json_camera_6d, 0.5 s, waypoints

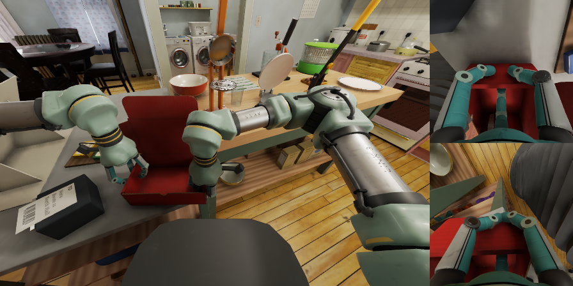R -25 151 463, -1 74 67, -54 56 -62, 2, tips 0 -5 144, 5 3 145, -13 9 146. L -262 102 462, 0 74 67, -51 -57 64, 27, tips 0 22 146, 18 -11 147, -18 -11 147. Base. Head 0 42. Camera 1285, 0 -74 -67
{"right": {"position": [-0.025, 0.151, 0.463], "rotation": [0.841, 0.368, -0.397, -0.542, 0.564, -0.623], "gripper": 0.002, "thumb": [0.000, -0.005, 0.144], "index": [0.005, 0.003, 0.145], "middle": [-0.013, 0.009, 0.146]}, "left": {"position": [-0.262, 0.102, 0.462], "rotation": [-0.859, 0.345, -0.378, -0.512, -0.575, 0.639], "gripper": 0.027, "thumb": [0.000, 0.022, 0.146], "index": [0.018, -0.011, 0.147], "middle": [-0.018, -0.011, 0.147]}, "base": [0.000, 0.000, 0.000], "head": [0.000, 0.734]}

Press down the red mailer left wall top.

{"right": {"position": [-0.024, 0.152, 0.465], "rotation": [0.840, 0.365, -0.401, -0.542, 0.564, -0.623], "gripper": 0.029, "thumb": [0.000, 0.018, 0.128], "index": [-0.025, -0.015, 0.117], "middle": [0.018, -0.010, 0.121]}, "left": {"position": [-0.262, 0.100, 0.460], "rotation": [-0.859, 0.345, -0.379, -0.512, -0.574, 0.639], "gripper": 0.027, "thumb": [0.000, 0.022, 0.147], "index": [0.019, -0.011, 0.147], "middle": [-0.019, -0.011, 0.147]}, "base": [0.000, 0.000, 0.000], "head": [0.001, 0.734]}
